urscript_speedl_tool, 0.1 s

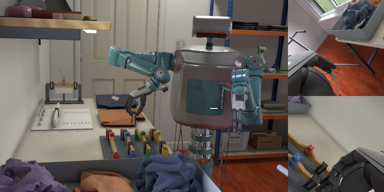R -31 391 1435, -15 99 -3, -97 -15 -20, 17, tips 15 31 124, 23 63 125, 7 63 125. L 397 385 1265, 0 100 0, 17 0 99, 96, tips 15 12 123, 21 -106 124, 4 -106 125. Base. Camera 548, 1 21 98, 100 -4 0

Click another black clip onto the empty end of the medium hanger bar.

speedl(in_tool([0.033, -0.063, 0.114, 0.00, 0.00, 0.00]), a=5) # right
rq_move(249) # right
set_thumb([0.000, 0.000, 0.000]) # right
set_index([0.000, 0.000, 0.000]) # right
set_middle([0.000, 0.000, 0.000]) # right
speedl(in_tool([0.000, 0.000, 0.000, 0.00, 0.00, 0.00]), a=5) # left
rq_move(0) # left
set_thumb([0.000, 0.000, 0.000]) # left
set_index([0.000, 0.000, 0.000]) # left
set_middle([0.000, 0.000, 0.000]) # left
set_base([0.000, 0.000, 0.00])
